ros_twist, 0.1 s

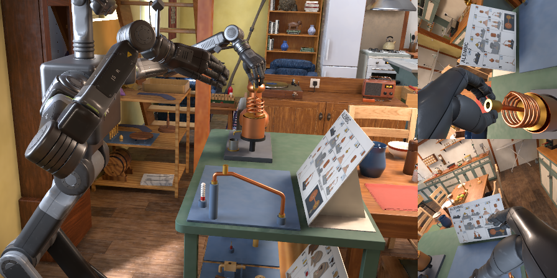R 390 -235 445, 22 83 -52, 96 -27 -1, 96, tips 15 -12 123, 21 106 124, 4 106 125, -13 107 122, -28 104 102. L 563 386 314, 29 14 -95, -52 85 -3, 13, tips 16 -32 124, 24 -61 125, 6 -58 125, -10 -43 55, -22 -42 51. Base. Camera 463 -1359 609, -5 95 -30, 100 6 3

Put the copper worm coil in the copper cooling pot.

right_twist: {linear: {x: 0.000, y: 0.000, z: 0.000}, angular: {x: 0.00, y: 0.00, z: 0.00}}
right_gripper: {position: 0.096}
right_thumb: {thumb_x: 0.000, thumb_y: 0.000, thumb_z: 0.000}
right_index: {index_x: 0.000, index_y: 0.000, index_z: 0.000}
right_middle: {middle_x: 0.000, middle_y: 0.000, middle_z: 0.000}
right_ring: {ring_x: 0.000, ring_y: 0.000, ring_z: 0.000}
right_little: {little_x: 0.000, little_y: 0.000, little_z: 0.000}
left_twist: {linear: {x: 0.001, y: -0.006, z: -0.054}, angular: {x: 0.00, y: 0.00, z: 0.00}}
left_gripper: {position: 0.000}
left_thumb: {thumb_x: 0.000, thumb_y: 0.000, thumb_z: 0.000}
left_index: {index_x: 0.000, index_y: 0.000, index_z: 0.000}
left_middle: {middle_x: 0.000, middle_y: 0.000, middle_z: 0.000}
left_ring: {ring_x: 0.000, ring_y: 0.000, ring_z: 0.000}
left_little: {little_x: 0.000, little_y: 0.000, little_z: 0.000}
cmd_vel: {linear: {x: 0.000, y: 0.000}, angular: {z: 0.00}}
